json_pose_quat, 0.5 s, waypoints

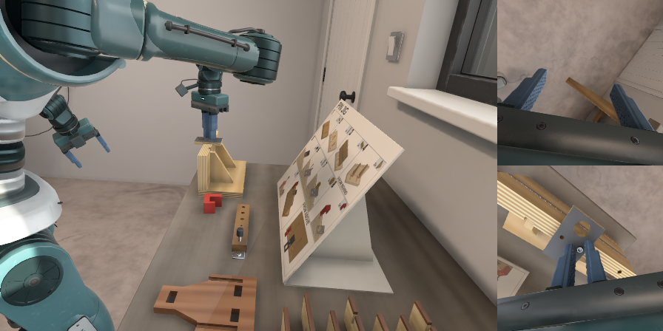R 486 -39 977, 0 -1 -100, 6 100 -1, 15. L 299 316 861, 49 9 -87, 83 -36 43, 88. Base. Camera -146 -682 1240, 73 57 -37, 63 -78 5
{"right": {"position": [0.486, -0.039, 0.977], "rotation": [0.002, 0.029, 1.000, -0.005], "gripper": 0.015}, "left": {"position": [0.299, 0.316, 0.861], "rotation": [0.107, 0.789, 0.558, 0.234], "gripper": 0.088}, "base": [0.000, 0.000, 0.000]}

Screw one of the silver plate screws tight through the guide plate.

{"right": {"rotation": [-0.002, -0.492, 0.871, -0.003]}}
